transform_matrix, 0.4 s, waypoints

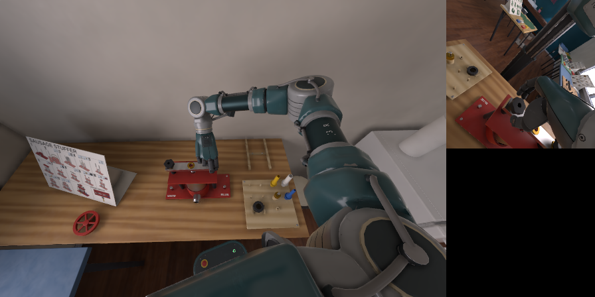R 433 -86 276, -2 6 -100, -99 12 3, 46, tips 15 16 124, 24 77 125, 6 77 125, -10 40 66, -22 40 59. Base. Camera 122 -27 838, 53 -18 -83, -33 -94 0
matrix: -0.124 -0.992 -0.020 0.433 -0.991 0.122 0.057 -0.086 -0.054 0.027 -0.998 0.276; gripper: 0.046; thumb: 0.015 0.016 0.124; index: 0.024 0.077 0.125; middle: 0.006 0.077 0.125; ring: -0.010 0.040 0.066; little: -0.022 0.040 0.059
base: 0.000 0.000 0.000

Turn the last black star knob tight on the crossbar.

matrix: 0.582 -0.812 -0.039 0.436 -0.812 -0.583 0.022 -0.087 -0.040 0.019 -0.999 0.278; gripper: 0.036; thumb: 0.015 0.021 0.124; index: 0.024 0.072 0.125; middle: 0.006 0.072 0.125
